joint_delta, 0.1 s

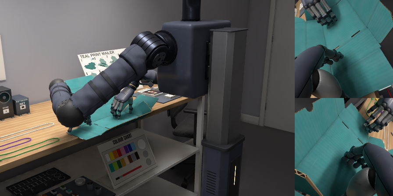R joints 31 27 -45 100 65 -72 -51, 467 -46 878, 13 3 -99, -5 100 2, 81, tips 15 -6 123, 22 89 126, 4 89 125, -12 90 121, -27 91 108. L joints 29 50 -37 99 84 -72 -59, 473 228 894, 5 4 -100, -8 100 4, 96, tips 15 12 123, 21 -105 124, 5 -107 125, -13 -107 122, -28 -103 103. Torso joints 766. Base. Camera -640 1066 1418, 62 -73 -28, -76 -65 -1

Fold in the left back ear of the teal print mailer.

R500499497497495500500494t500508501i500499499m500500500r500500500l500498501 L500500500498501500498500t500500500i500500500r500499500l500499499
